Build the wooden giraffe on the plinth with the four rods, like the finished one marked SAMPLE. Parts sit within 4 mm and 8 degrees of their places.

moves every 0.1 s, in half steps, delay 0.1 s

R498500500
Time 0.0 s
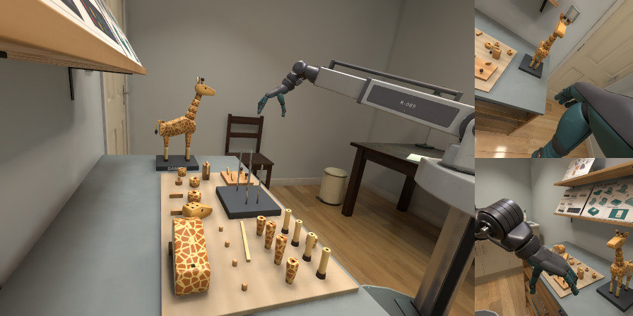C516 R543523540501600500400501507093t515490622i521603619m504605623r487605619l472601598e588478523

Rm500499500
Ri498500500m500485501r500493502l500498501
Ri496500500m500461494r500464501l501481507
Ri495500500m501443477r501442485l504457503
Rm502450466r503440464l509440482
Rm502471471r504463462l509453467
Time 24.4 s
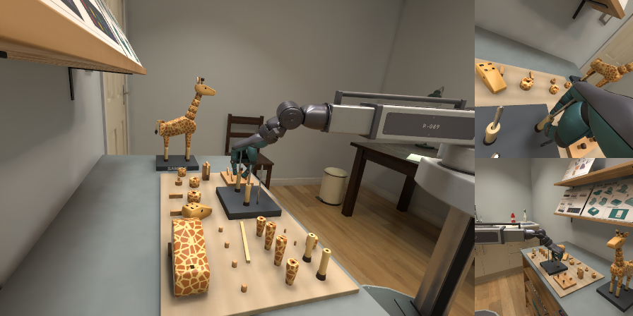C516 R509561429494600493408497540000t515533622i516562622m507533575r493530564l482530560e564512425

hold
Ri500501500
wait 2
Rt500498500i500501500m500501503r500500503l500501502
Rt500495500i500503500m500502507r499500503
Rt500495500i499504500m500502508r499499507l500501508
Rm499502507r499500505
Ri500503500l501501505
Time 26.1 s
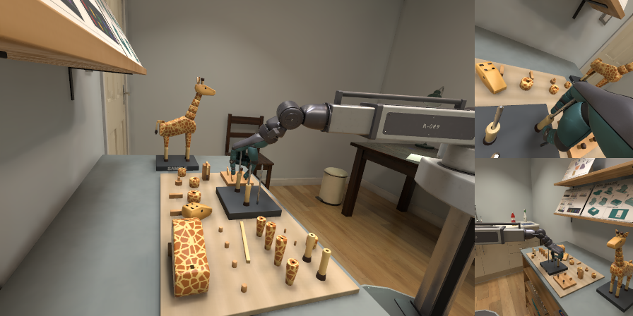C516 R509561429494600493408497540010t515527622i515568623m507536587r492531577l481532570e564512425

R500468502r500500501
R500442500t500501500i500501500
R501416496i500499500
R505406488i500499500
R513412476500502500500
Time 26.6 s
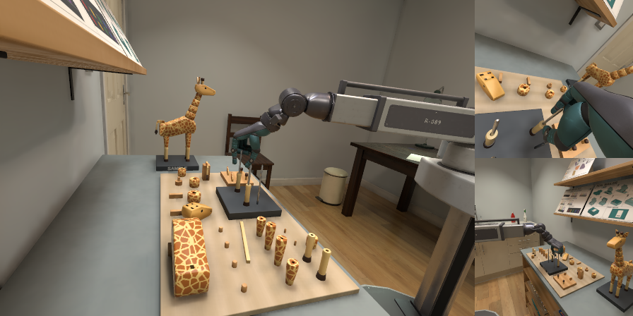C516 R509550429493600493408497540010t515528622i515569623m507536587r491531578l482532570e564502424

R520428464500504500500t500501500i500502500
R529448449500504498500t500505499i500498500m500499497r500499497l501500498
R537470435500504498500t500500501i500501500m499500500r500500499l501500500
R546490420500504498500i500499500
R552504411498506499500t500502500i500499500m500500501
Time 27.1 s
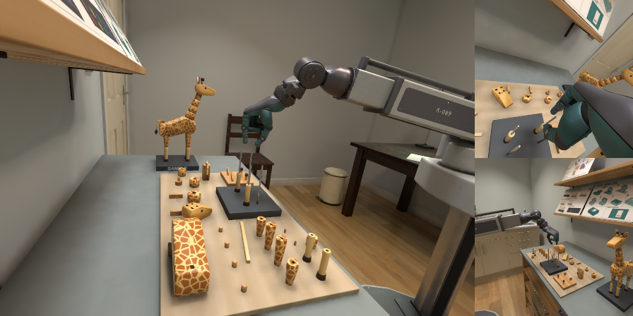C516 R516532417494600494410497543006t515530621i515567623m506536585r491531577l482532569e570488414

R551516409498506499500t500499500i500503500m500500501
R551528409500506498500i499500500
R552534411500506498500i500498500
R552540413497508497500i500496500
R549546415497508497500i500499500
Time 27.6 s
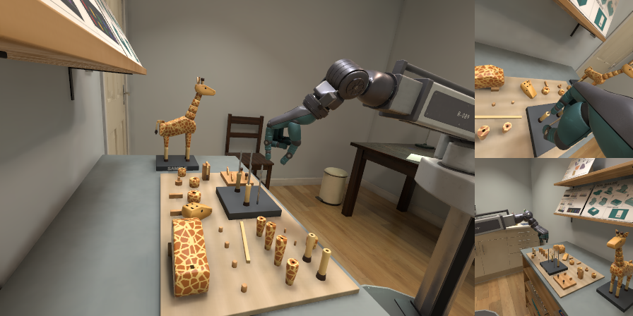C516 R530537392494600494413497548008t515528622i515568623m506536587r491531578l482532570e583492393

R547550418498506499500i500501500
R546556420500504498500
R541560426499504496500
R533562436497504497500
R523558451498504499500
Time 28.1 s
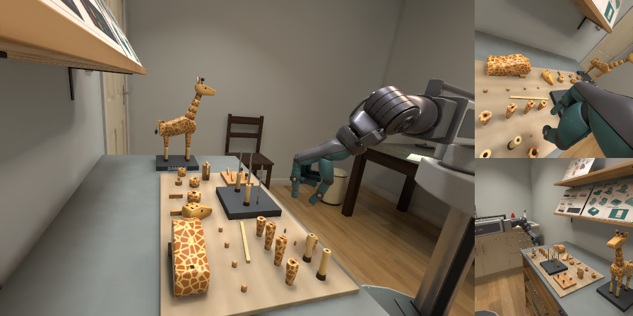C516 R542550372494600494415498553008t515528622i515567623m506536587r491531578l482532570e593503374

R513546470
R507530486
hold
R498504500
hold
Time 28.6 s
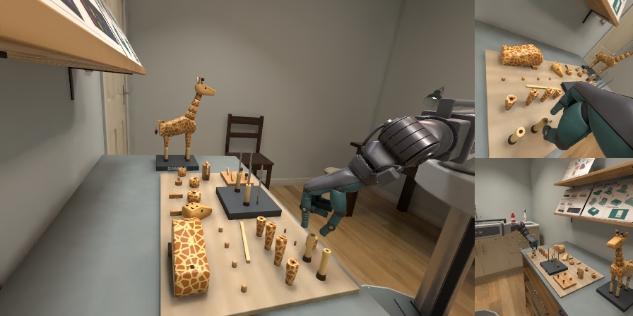C516 R547562362494600493417499555008t515528622i515567623m506536587r491531578l482532570e596511367

hold
R498510500
R497522497500502500500
R497526497
R498522499
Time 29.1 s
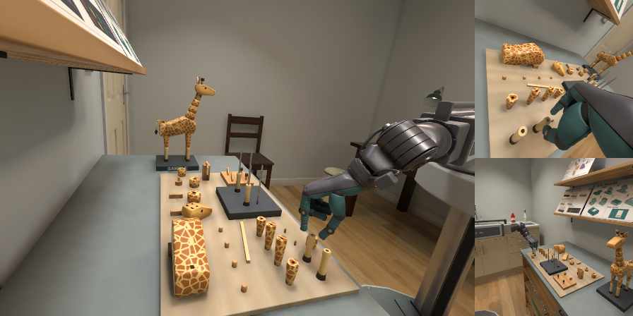C516 R546564361495600493417499556008t515528622i515567623m506536587r491531578l482532570e595513366

R499514502
hold
hold
Rt500502500i500498500
Rt500505500i501494499
Rt500505500
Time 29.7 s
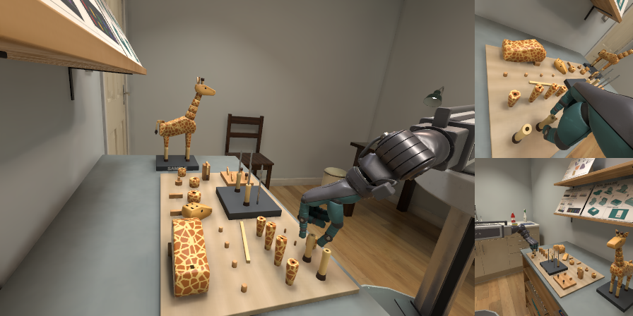C516 R546568361495600493417499556007t515529622i515566623m506536587r491531578l482532570e595516366

Rt500505500i500497500
Rt500504500i500502500
Ri500501500
Rt500503499i500501500m500500499
Rt500505498i500497500m500499496r500499496l501500497
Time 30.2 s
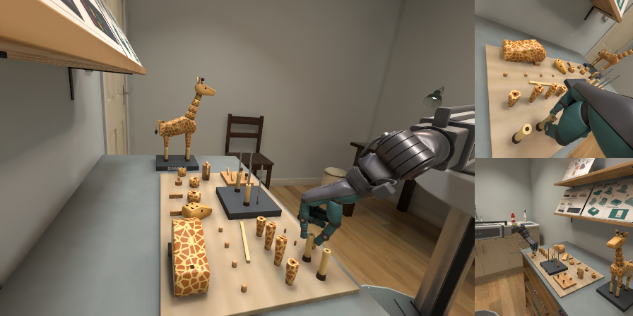C516 R546567361495600493417499556000t515535622i516564622m506536587r491531578l482532570e595516366

Rm501498496l501499496
Ri500496499m501498496r500499496
Rt501504499i501494499m500498496r500499496l501499496
Rm500498496r500499496
Rm500499496r500499496l501500497
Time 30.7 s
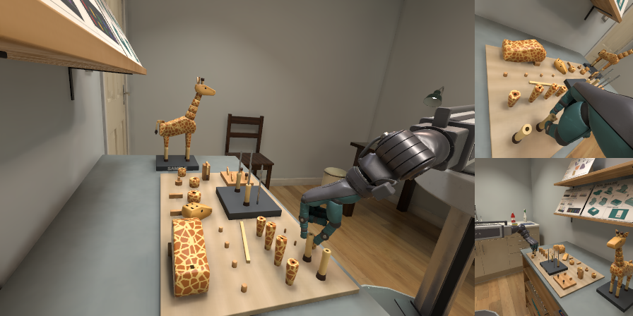C516 R546568361495600493417499556000t515536622i516563622m507534581r492530573l482531565e595516366

R498496500t500506499m500500497r500499496l501500498
R498482500i501495499m500500497
R497468505
R494466516
R488470528
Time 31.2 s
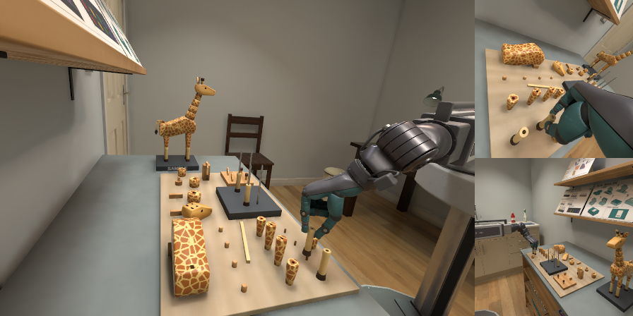C516 R546563362494600493417499556000t515536622i516563622m507533576r492529569l483530562e595513366

R479466547
R472458567500500502500
R467450581
R466448585502500501500
R464448587503500503500
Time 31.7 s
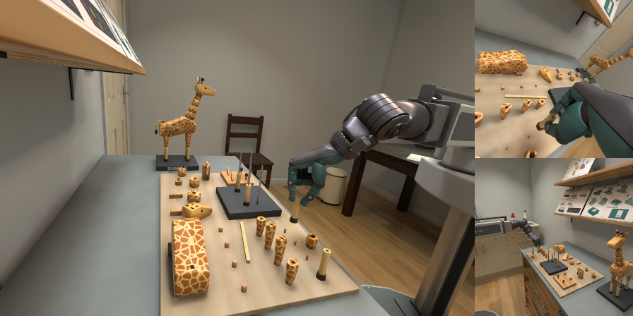C516 R540553375494600493417499556000t515536622i516563622m507533576r492529569l483530562e591504378

R465446589503502503500
R465446589503502503500
R466446587
R469448580
R472454571502500501500
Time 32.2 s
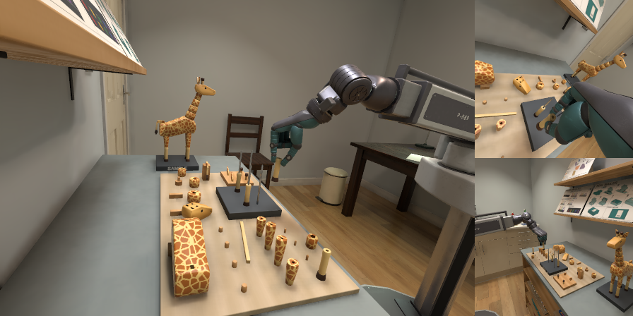C516 R531537400492600495417496556000t515536622i516563622m507533576r492529569l483530562e584493396

R480466552
R486478534
R492490517500502502500
hold
R499500502
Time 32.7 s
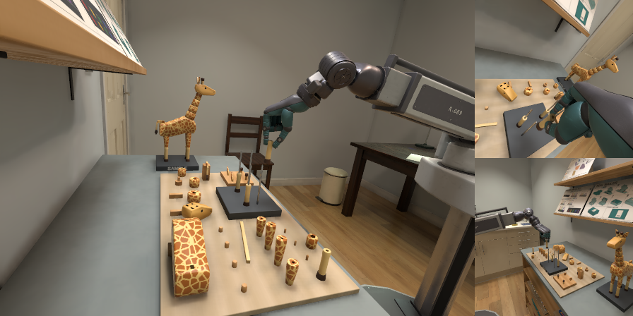C516 R527530410491600496418495556000t515536622i516563622m507533576r492529569l483530562e581487405

hold
hold
Rt502506498i500494499m500500499r500501498l501501500
R492500500498498499500
R479502499494498493500
R477506500494498493500
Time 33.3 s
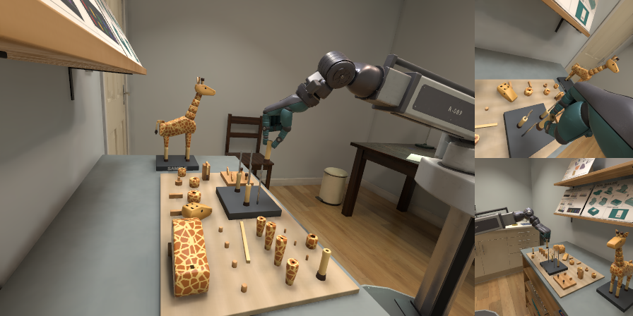C516 R526530410492600495417496556000t516536622i516563622m507533576r492530569l483531561e580487405

R484510500497500497500
R494514501498500499500
R498514500
R499512502
Rt500506498i501495499
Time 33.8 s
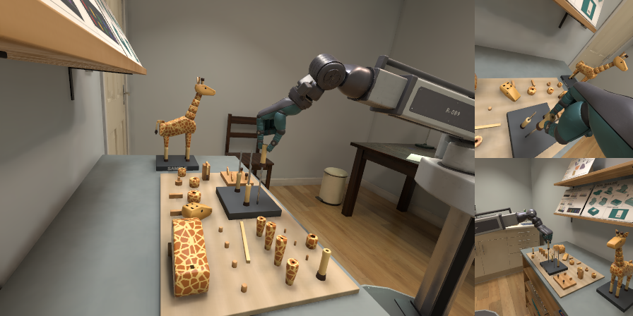C516 R523533410495600492417500556000t516536622i516562622m507533575r492530568l483531561e575488406

hold
hold
hold
R500518502
R499538502
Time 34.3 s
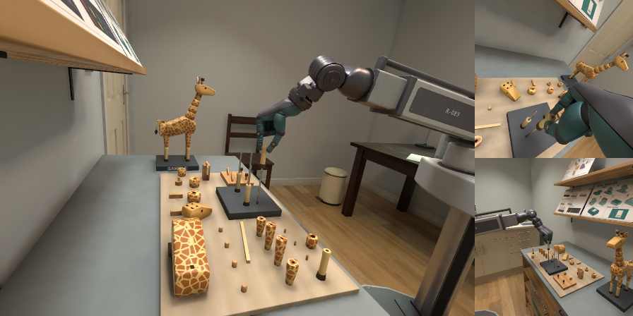C516 R523534410495600492417500556000t516536622i516562622m507533575r492530568l483531561e576488406

R498552500
R498560500
R500564502
R499566502
R499564502
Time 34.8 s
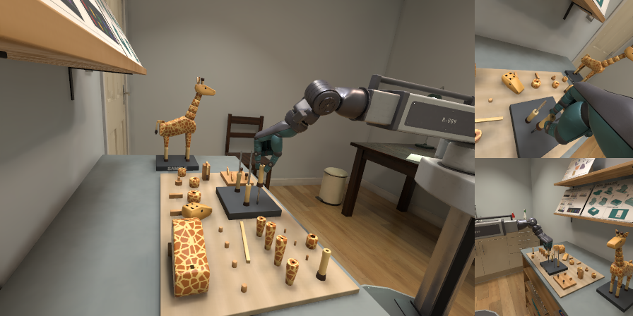C516 R523549410495600492417500556000t516536622i516562622m507533575r492530568l483531561e576500406

R499558502
R500544502
R500532502t499505498i500496499
R498516500t500502500i500499500
Rt500499500i501500500r500500501l500500501
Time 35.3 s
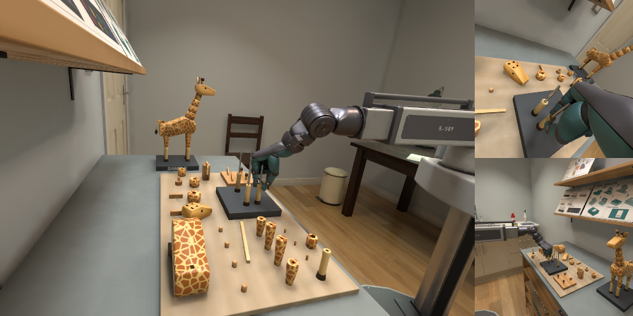C516 R523562410495600492417500556000t515536622i516563622m507533575r492530568l483531561e576511406

Ri500501500r500500501l500500501
Rt501499500r500500499l501500500
Rt500499500i499501500r500500499l500500499
Rt500497500i499503500
Rt500493500i500505501m500501503r500500503l500500502
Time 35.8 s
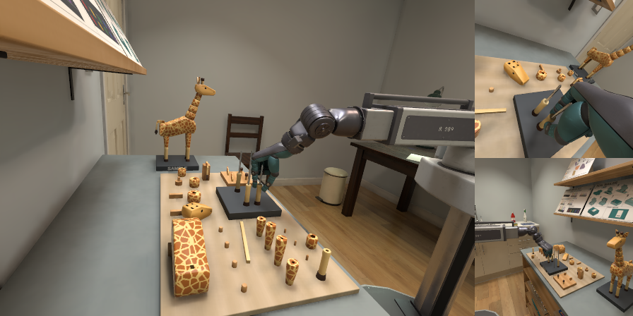C516 R523562410495600492417500556000t516535623i516564623m507533575r492530569l483531561e576511406

Ri500504500m500502507l500501506
Ri500501500m500502508r499502505l500501505
Rm500502507r499502504l500501504
Rm500501503r499501503
Rm500501503r500500504l500501502
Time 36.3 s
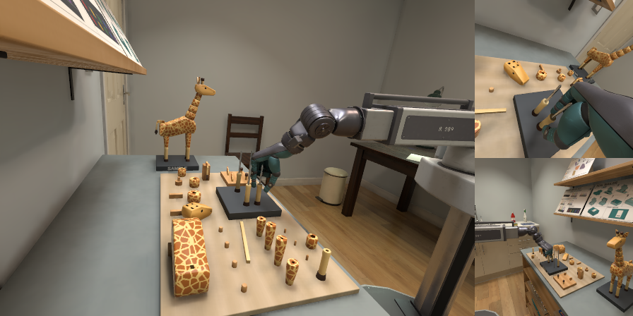C516 R523562410495600492417500556009t516528623i515568623m507535584r491531575l482532566e576511406

Rr500500502l500501502
Rr500500502l500500504
hold
Rl500500501
R500496502l500500501
R500478502
R498456500
R499432494
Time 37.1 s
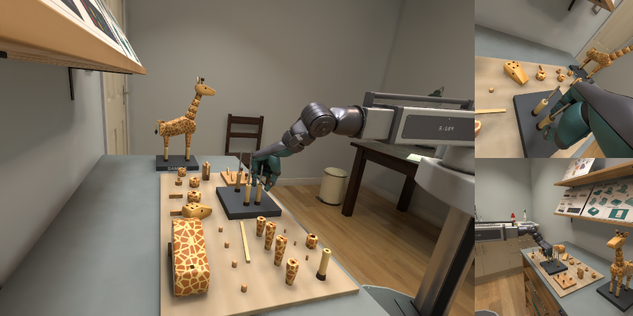C516 R523560410495600492417500556009t516528623i515568623m507536587r491531578l482532570e576510406

R502418483
R504420468
R507432455500496500500
R513448437500492500500
R522462422500490500500
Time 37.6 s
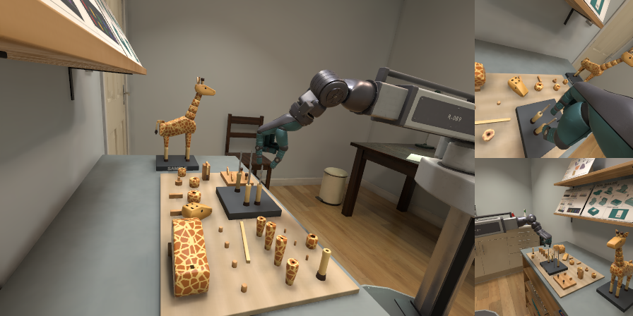C516 R524541403495600492416500555009t516528623i515568623m507536587r491531579l482532571e577494400

R529480412500486498500
R537498408500484498500
R545514410500482500500
R551526415500480500500
R550542421500480498500
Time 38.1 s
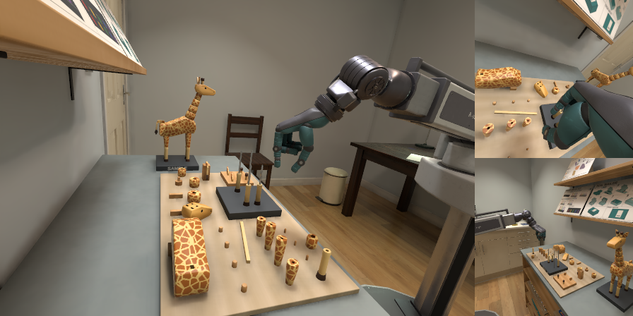C516 R533537379496600493410499544009t516528623i515568623m507536587r491531579l482532571e585491384

R547554426500482498500
R543564432498482499500
R537566435498484499500
R529564443500488498500
R523558451500490500500
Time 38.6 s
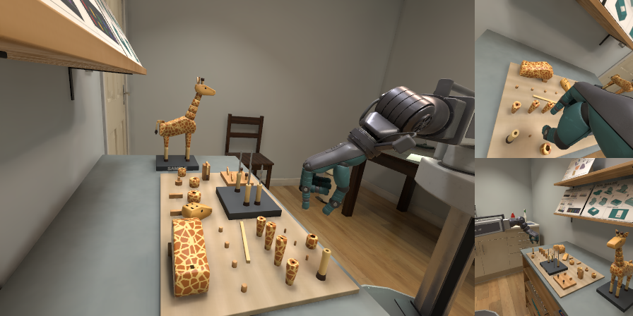C516 R546551359498600492404500528009t516528623i515568623m507536587r491531579l482532571e596503372

R515546463
R509530477
R502514491
R500504498
hold
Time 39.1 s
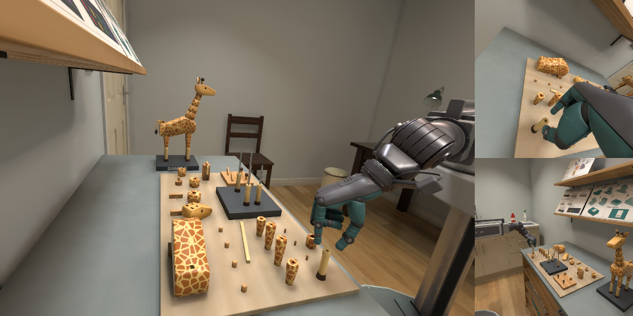C516 R550562350498600493403499524009t516528623i515568623m507536587r491531579l482532571e600511365

hold
R499500502
hold
R498506500
R498518500
R498524499
R498524499
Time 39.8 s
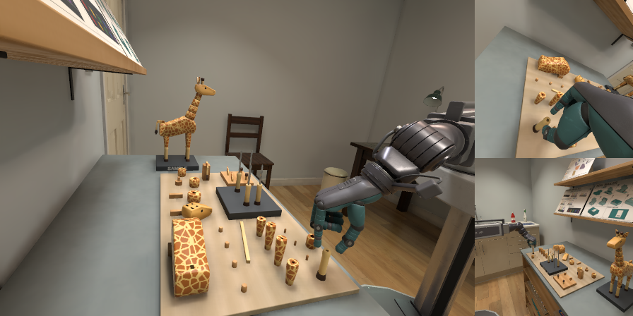C516 R550563349498600492403500524009t516528623i515568623m507536587r491531579l482532571e599513365

R498516500
hold
R499500502
Rt500503499
Rt499506500i500496500
Ri501493499
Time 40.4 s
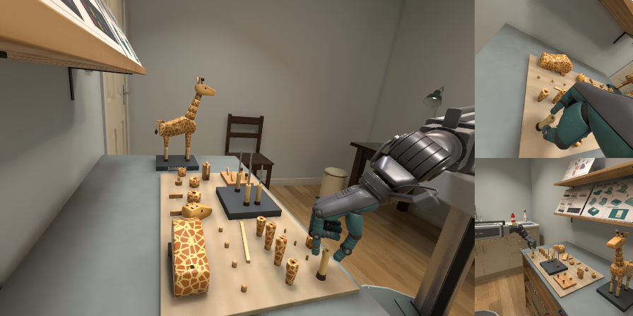C516 R550567349498600492403500524008t516529622i515568623m507536587r491531579l482532571e599516365

Rt499505500i500497500
Ri500498500
hold
Ri500497500
Rt501504499r500500499
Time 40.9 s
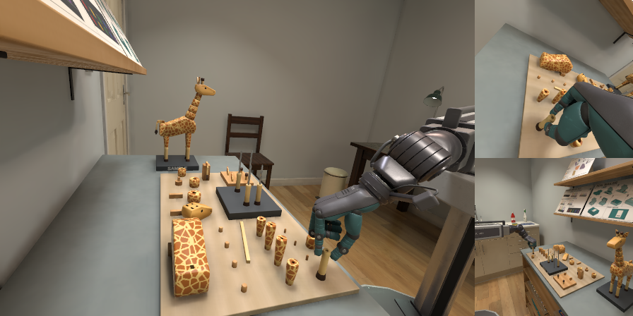C516 R550567349498600492403500524001t515534622i516563622m507536587r491531579l482532571e599516365

Rt501507497i501495499m500499497r500499496l501500497
Ri501496499m500498496l501499496
Rt501506498i501494499m500498496r500499496
Rm500498496r500499496l501499496
Rm500499496r500499496
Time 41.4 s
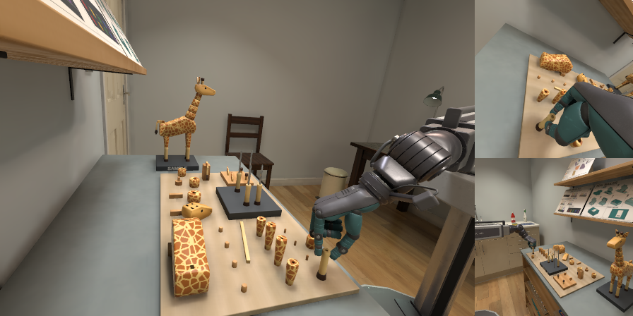C516 R550567349498600492403500524000t515536621i516563622m507534583r492530575l482531566e599516365

R499498502r500499496l501500497
R499482502t500505499i500496499m500500497r500500496
R497466505
R494462516l501500501
R491462529r500500499
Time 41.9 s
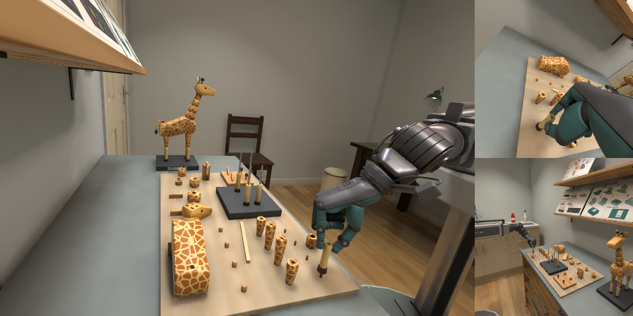C516 R550563350498600492403500524000t515535622i516562622m507533578r492530570l483531562e599513365

R484458550500504500500
R478450569500508500500
R475448583500512500500
R471448588500516502500
R469452590500520502500
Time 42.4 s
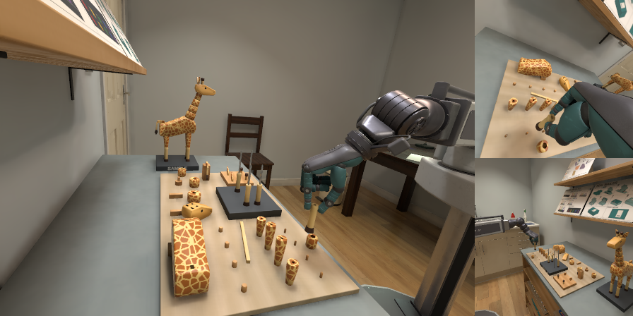C516 R545550366497600492405500530000t515535622i516562622m507533578r492530571l483531563e597503376

R470454592500520502500
R470458592502520501500t501506498
R468460593502522501500t501507498i501495499r500500498l501500500
R466462593500522502500m500500499
R464462594500522502500m500500498r500500497l501500499
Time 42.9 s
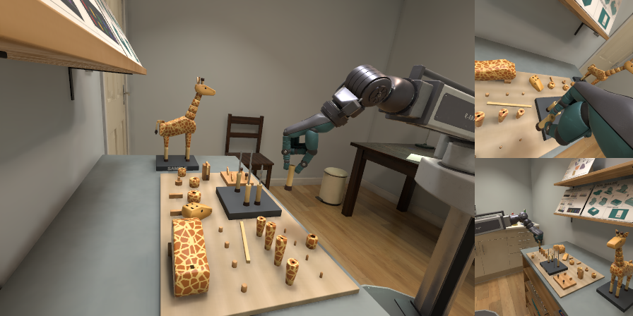C516 R537538391494600493412498548000t515536622i516562622m507533578r492530570l483531563e590493391

R464464596502522501500
R464466596502520501500
R462472596502520501500
R462474594502518501500
R463478590500516502500
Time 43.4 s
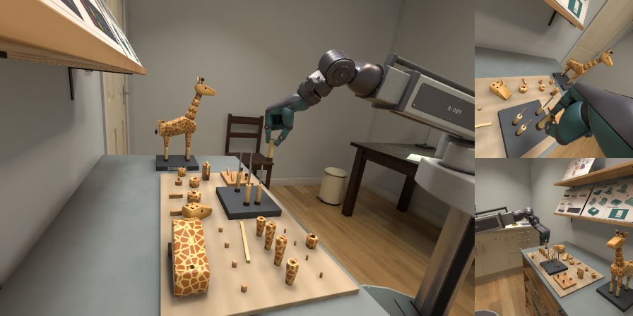C516 R527529416492600495423497564000t515536622i516562622m507533576r492530569l483531561e581486406

R466484579500512502500
R472492559502508501500
R480498536
R490502517t501505498
R496502507t501504498i500495499m500500501r499500499l500500501
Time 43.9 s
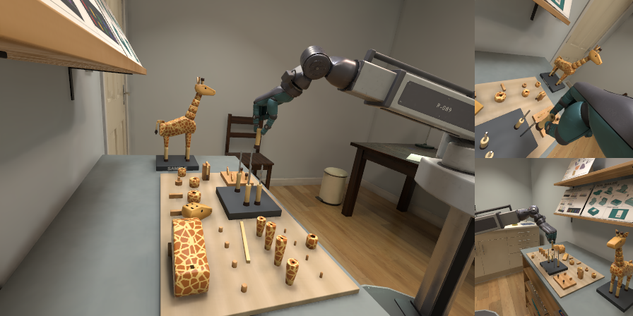C516 R521526432491600496428496569000t515536622i516562622m507533576r492530569l483531561e572483418

Rr499500500l500500502
Rm500500502
R498500500
R487502497
R476504496500502498500
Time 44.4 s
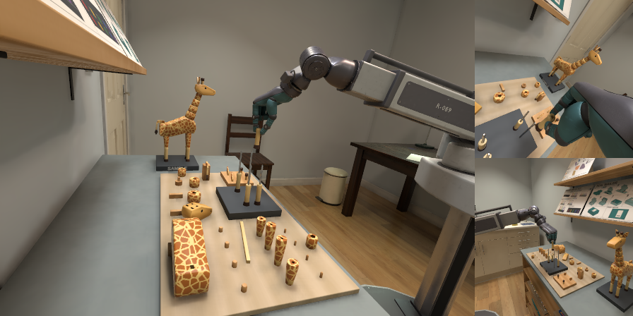C516 R520526432491600496428496569000t515535622i516562622m507533578r492529570l483531562e572483419

R481508497
R492512500500500498500
R498514500
R499512502
R499508502
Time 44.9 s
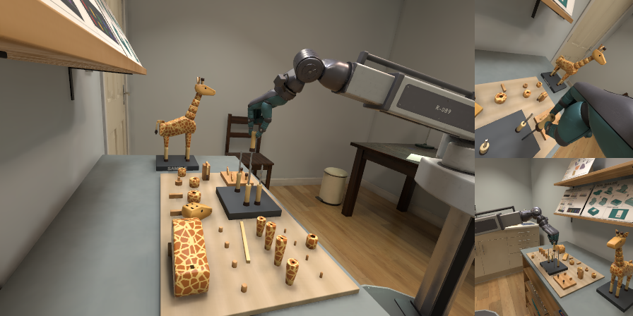C516 R517529431492600496428497570000t515535622i516562622m507533578r492529570l483531562e568485418

hold
hold
hold
R499520502
R499542502
R498560500
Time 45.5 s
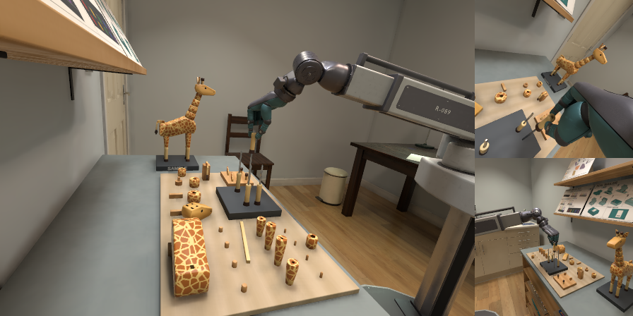C516 R517531431492600496428497570000t515535622i516562622m507533578r492529570l483531562e568487418

R500566500
R500570502
R500572502
R498570500
R498566500
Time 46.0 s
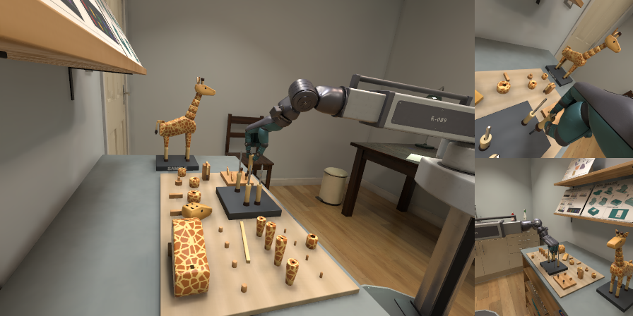C516 R517549431492600496428497570000t515535622i516562622m507533578r492529570l483531562e569501418

R499552502
R500536502t500503499i501496499r500500499
R500518502t500501500i500499500r500500499
Rt500499500i500501500r499500500l500500499
Rr499500500l500500499
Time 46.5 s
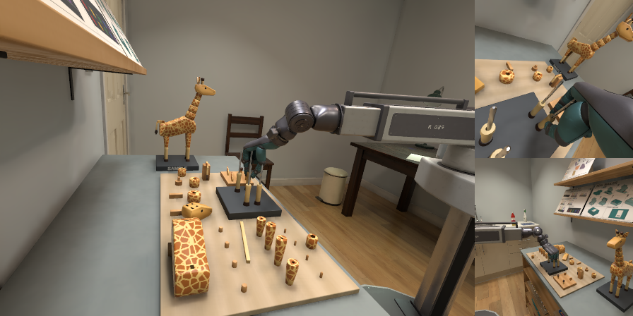C516 R517561431492600496428497570000t515535622i516563622m507533578r492529570l483531562e569511418

Rt500499500i500501500r500500499l500500501
R498500500t500499500r501500500l500500501
Rt500497500i499503500
Rt500496500i499504501
Rt500495500i499503500m500501503r500501503l501500503
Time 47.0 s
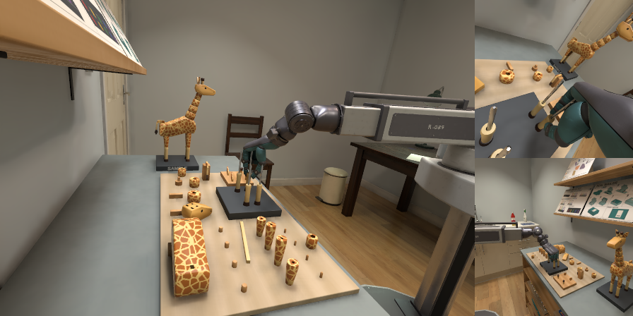C516 R517561431492600496428497570001t515533622i515565622m507533578r492529570l482530562e569511418

Ri500501500m500501505r499500504l500501506
Rm500501505r499501506
Rm499501505r499501503l500502505
Rr500501503
R499496502m500501503
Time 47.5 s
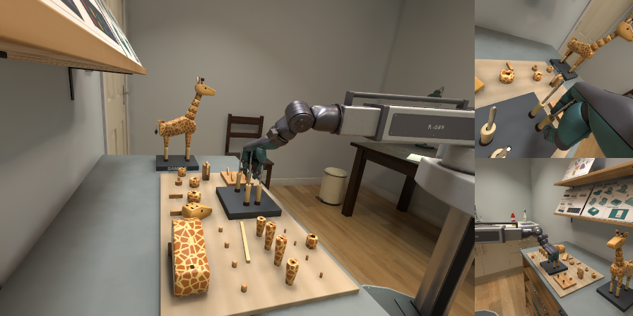C516 R517561431492600496428497570008t515528622i515567623m507535584r491531576l482531568e569511418

R499480502m500501502l500500502
R500458500t501497500i500503500m500501501
R500434498l500500501
R498420492t500497500
R498422482
